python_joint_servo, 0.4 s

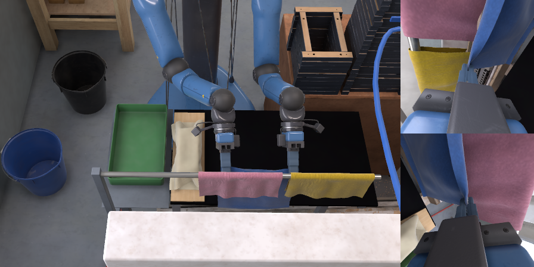R joints -33 32 92 -26 -72 -64, 691 75 240, 84 6 -54, 54 3 84, 6. L joints 8 22 111 6 -76 -95, 692 282 254, 84 3 -54, -54 -1 -84, 2. Torso joints 480. Base. Camera 1361 -18 1542, -53 1 -85, 0 100 1
right.servo_j([-0.582, 0.555, 1.607, -0.450, -1.260, -1.124])
right.gripper.move(0.006)
left.servo_j([0.142, 0.392, 1.939, 0.096, -1.334, -1.657])
left.gripper.move(0.002)
torso.move(0.480)
base.move(0.000, 0.000, 0.000)

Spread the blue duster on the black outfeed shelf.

right.servo_j([-0.579, 0.536, 1.575, -0.456, -1.212, -1.104])
left.servo_j([0.142, 0.367, 1.910, 0.098, -1.279, -1.663])
left.gripper.move(0.000)
